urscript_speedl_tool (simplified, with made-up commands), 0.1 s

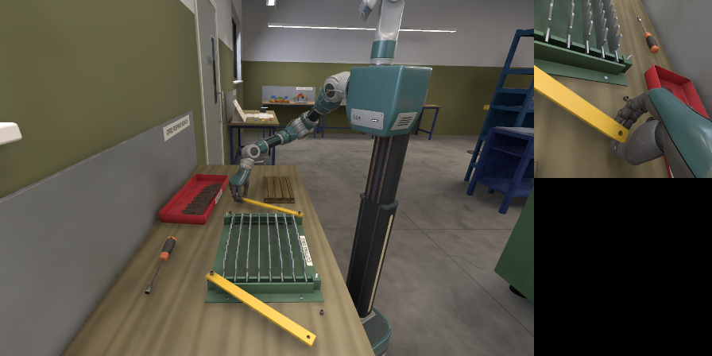R -105 522 1020, 3 100 -2, -52 0 -85, 22, tips 15 28 125, 24 64 126, 6 65 125, -10 40 66, -21 39 59. Base. Camera 553, 1 38 93, 100 -2 0

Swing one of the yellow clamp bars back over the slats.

speedl(in_tool([0.000, 0.000, 0.000, 0.00, 0.00, 0.00]), a=5)
rq_move(238)
set_thumb([0.000, 0.040, 0.003])
set_index([0.003, -0.040, 0.004])
set_middle([0.000, 0.025, 0.002])
set_ring([0.000, 0.000, 0.000])
set_little([0.000, 0.000, 0.000])
set_base([0.000, 0.000, 0.00])
